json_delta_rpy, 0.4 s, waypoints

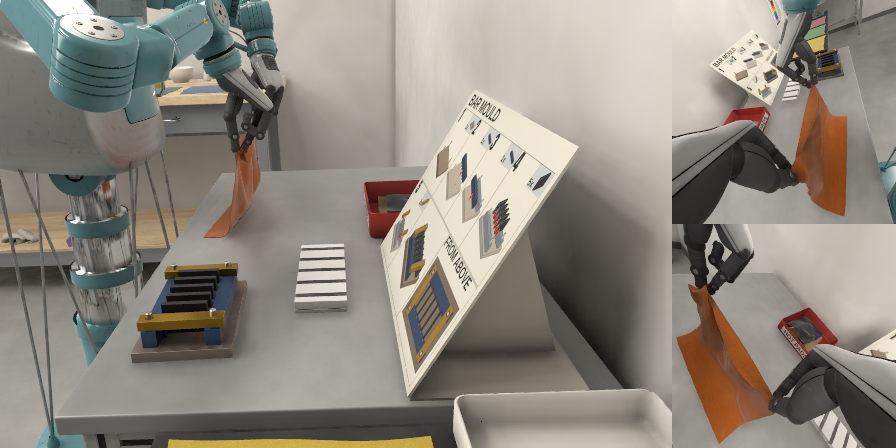R 342 -143 167, -27 0 -96, 93 25 -27, 0, tips 16 36 124, 17 50 125, 6 45 63. L 349 66 175, -28 0 -96, -64 75 19, 0, tips 16 -40 125, 16 -53 126, 6 -45 63. Base. Camera 508 -1170 383, 0 94 -34, 100 -1 -3

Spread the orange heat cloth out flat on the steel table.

{"right": {"position": {"x": 5.1, "y": -1.3, "z": -3.1}, "rotation": {"roll": 0.2, "pitch": -1.1, "yaw": -0.5}, "thumb": {"thumb_x": 4.0, "thumb_y": 33.4, "thumb_z": -16.0}, "index": {"index_x": 7.0, "index_y": -33.6, "index_z": -20.2}, "middle": {"middle_x": 0.0, "middle_y": 0.0, "middle_z": -0.1}}, "left": {"position": {"x": 4.8, "y": -1.6, "z": -3.8}, "rotation": {"roll": 0.1, "pitch": -0.7, "yaw": 0.3}, "thumb": {"thumb_x": 3.4, "thumb_y": -35.1, "thumb_z": -17.6}, "index": {"index_x": 7.2, "index_y": 35.7, "index_z": -19.6}, "middle": {"middle_x": 0.0, "middle_y": 0.2, "middle_z": 0.6}}, "base": {"forward": 0.1, "left": 0.0, "turn_left": 0.0}}
